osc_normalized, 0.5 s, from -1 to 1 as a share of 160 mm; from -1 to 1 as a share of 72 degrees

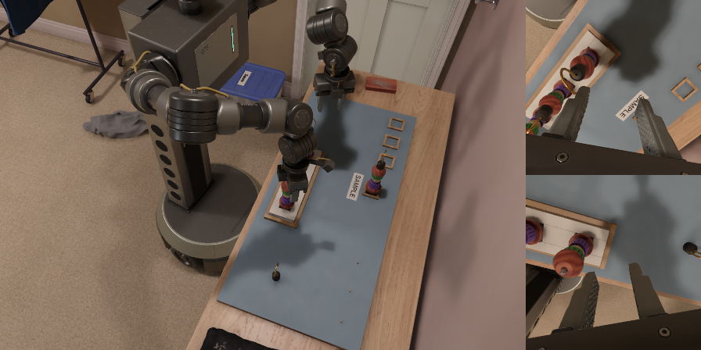R 538 -244 214, -1 1 -100, 63 -78 -1, 34. L 501 50 276, -3 4 -100, 78 63 0, 51. Camera 825 -878 1236, -31 51 -81, 86 52 0

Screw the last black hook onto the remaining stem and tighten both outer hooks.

[0.164, -0.552, -0.380, -0.001, 0.002, 0.272, 0.38, -0.199, -0.189, -0.051, -0.022, -0.026, 0.319, 0.08]
